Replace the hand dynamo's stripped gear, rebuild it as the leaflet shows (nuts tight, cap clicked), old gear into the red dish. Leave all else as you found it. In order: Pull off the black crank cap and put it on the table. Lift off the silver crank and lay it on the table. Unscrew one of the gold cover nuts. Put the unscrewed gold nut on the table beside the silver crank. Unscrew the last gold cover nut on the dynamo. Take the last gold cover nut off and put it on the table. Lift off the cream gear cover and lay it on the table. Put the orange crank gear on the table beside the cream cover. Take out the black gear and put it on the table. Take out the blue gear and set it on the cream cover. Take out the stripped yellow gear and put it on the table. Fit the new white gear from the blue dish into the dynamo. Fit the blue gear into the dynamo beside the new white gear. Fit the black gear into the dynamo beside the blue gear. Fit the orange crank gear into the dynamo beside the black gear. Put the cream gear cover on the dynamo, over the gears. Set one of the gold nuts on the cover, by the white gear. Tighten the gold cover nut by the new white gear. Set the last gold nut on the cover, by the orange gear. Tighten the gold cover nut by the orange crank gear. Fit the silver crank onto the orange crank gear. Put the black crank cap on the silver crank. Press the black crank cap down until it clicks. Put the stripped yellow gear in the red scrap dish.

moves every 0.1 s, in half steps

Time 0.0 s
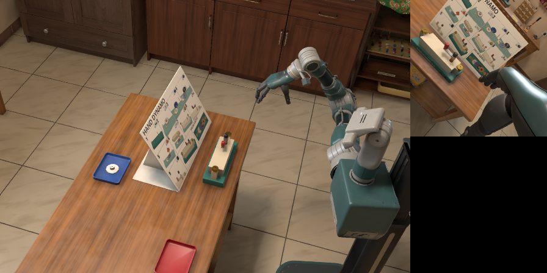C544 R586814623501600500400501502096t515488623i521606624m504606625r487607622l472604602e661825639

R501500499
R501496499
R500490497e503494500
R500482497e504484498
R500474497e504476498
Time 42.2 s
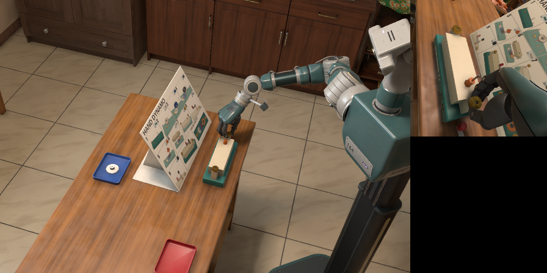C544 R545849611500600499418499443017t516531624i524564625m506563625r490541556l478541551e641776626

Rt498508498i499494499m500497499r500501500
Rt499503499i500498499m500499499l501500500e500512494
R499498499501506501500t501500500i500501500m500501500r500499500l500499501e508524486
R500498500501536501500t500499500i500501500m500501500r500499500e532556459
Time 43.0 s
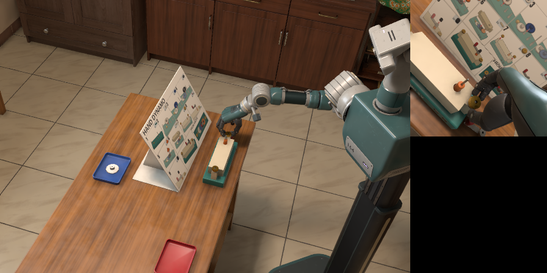C544 R546849611500600500401500510024t516528624i524567626m506566625r490541556l478541551e651798607

R500500497500606500500e483598380
R501500496500608500500r500500503l501499502e460588381
R500500494500608500500t499499500m500501500r500499503l501499505e441570402
R498500496500608500500i499500500r500499507e428546439
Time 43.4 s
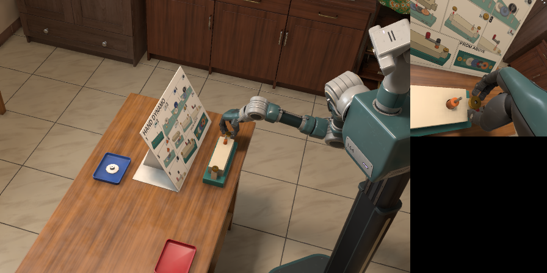C544 R546849610499600499436500577025t516527624i524567626m506567625r490540559l478540555e644816583

R499498499501608499500e416532458
R499498499501582499500l500500502
R501500496501540499500r500500502l500500502
R503500497r500500502
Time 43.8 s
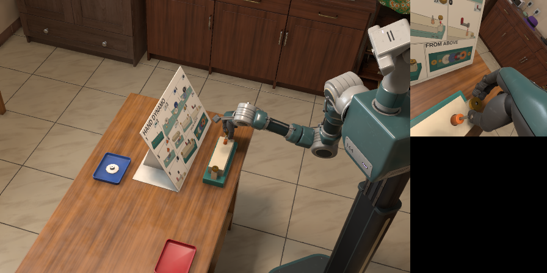C544 R545849610499600500478500597026t515527624i523567626m506567625r490540564l478540557e632821575

Rl500500502
hold
hold
R501500499500498500500t500503500i500496500m500497500
Rt500505500i500494500m500496500
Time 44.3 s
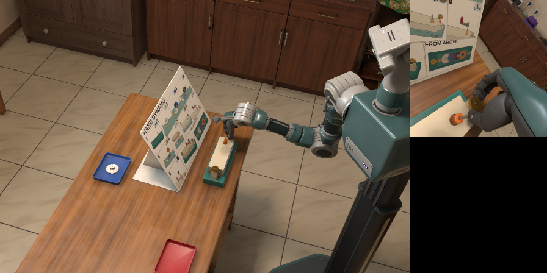C544 R545849610500600500477500597025t515527624i523567626m506567625r490540566l478540559e632821575

R501498499500498500500i500494499m500496500
R501498499500490500500t500499500i500499500m500496501
R500500500500454500500t500504499i500497499m500499500e543478545
R500500500501416499500t500509498i499495499m500498499r500501498l501500498
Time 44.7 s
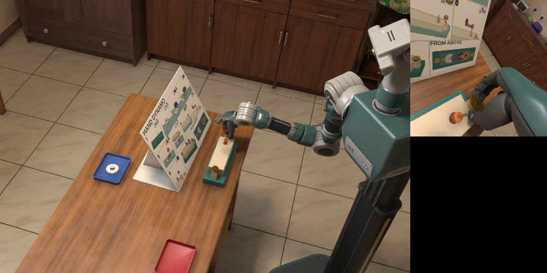C544 R545849610500600500464500593021t515528625i524564626m506563626r490540566l478540559e635819579

R503498500500396500500t501512497i499494498m500497498r500500497
R503498500500392500500t501512497m500497498l501501497e574416615
R503498500501392501500t500511497i499494498r500500497
R501498499501394501500t499510497r500500497l500500498
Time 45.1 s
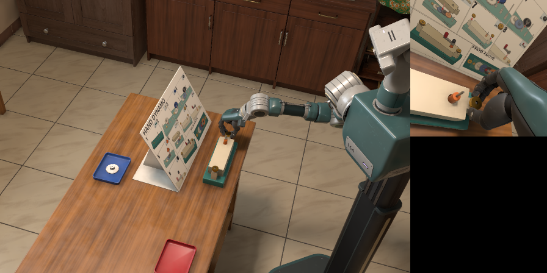C544 R546850610501600501410500543018t517530624i524563625m507563625r490540562l479540556e650803601

R500496500499402501500l500500498
R500496500499410501500r500500497l500500498
R499498499500414500500e450378593
R497498500501420499500m500496498r500501497l500501498e444418560
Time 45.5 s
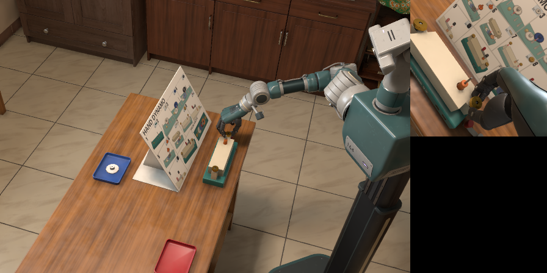C544 R546849611500600500401500486018t516531624i524564625m507564625r491540559l479540554e646777624

R499498501501424499500e455486519
R497496500499446501500
R499496499499474501500t498509497r499501499l500501498e488522492
hold
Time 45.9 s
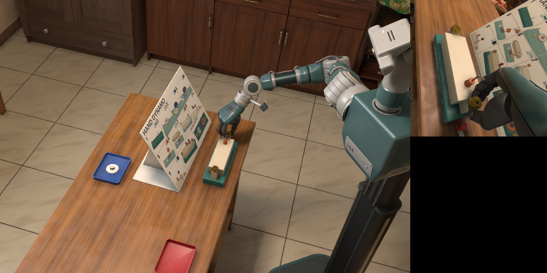C544 R545849611500600500418500443018t516531624i524563625m507563624r490541557l478542552e641776626

hold
Rt499508498m499497499r500501499
R499496499499508501500t499504499i500497499m500499499e509522487
R500498500499542501500t500499500i500501500m500501500r500499500e536564455
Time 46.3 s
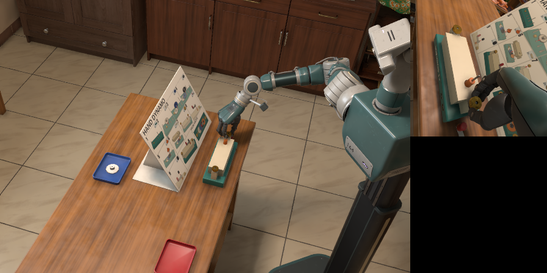C544 R545849611500600500418500443018t516530624i524563625m506563624r490542556l478542551e641778625

R501498499500576500500r500499501e556602419
R503498497500598500500t500499500i499502500m500502500e550610399
R501498496500606500500t500499500m500502500
R500500497501608501500i500501500e504606378
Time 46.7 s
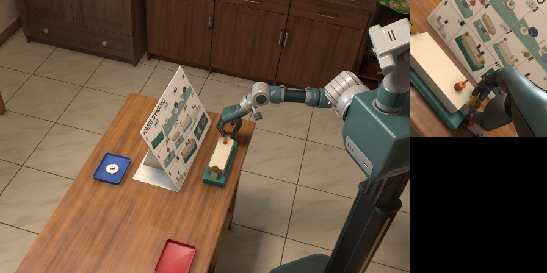C544 R546849611500600499400500495022t516529624i524566626m506565624r490541557l478542551e651799606

R500502497500608500500e478598379
R501502496500608500500e454584384
R500500494500608500500t500499500i500501500r500500501l500499501e437560415
R500500494501608499500m500500501r500500502l500498504e426540448
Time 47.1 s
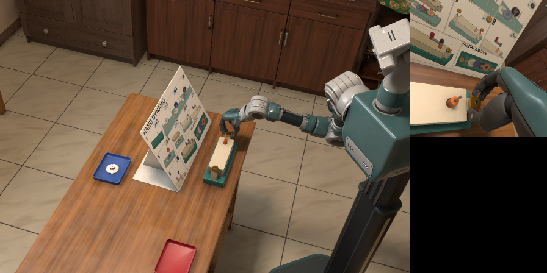C544 R546849610499600499425500566023t516528624i524566626m507566624r490541557l478542551e644816583

R499500499501604499500m500501501l500499503e415532457
R500498500501572499500r500499505l501499505
R501500496501532499500t500499500l501499504
R503500497
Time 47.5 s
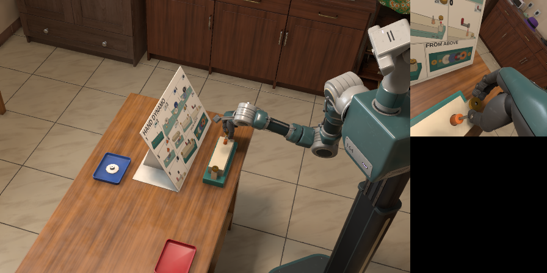C544 R545849610499600500478500597025t515527624i524567626m507567625r490540562l479540557e632821575

Rr500500502l500499502
Rr500500502l500500502
Rr500500502
Rt500503500i500495500m500496500r500500502
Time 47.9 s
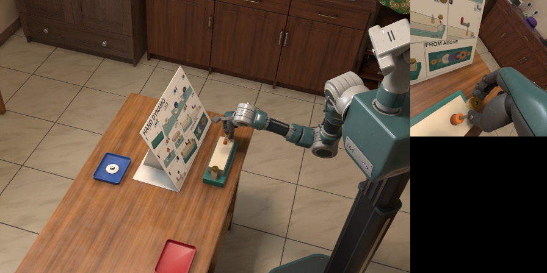C544 R545849610500600500478500597026t515526624i524567626m507567625r490540565l478539559e631821575

Rt500504500i500494500m500495500
R501498499500498500500i500494500m500495500
R501498499500496500500t500499500i500498499m500499500
R501500499500480500500t500504499i500497499m500498499
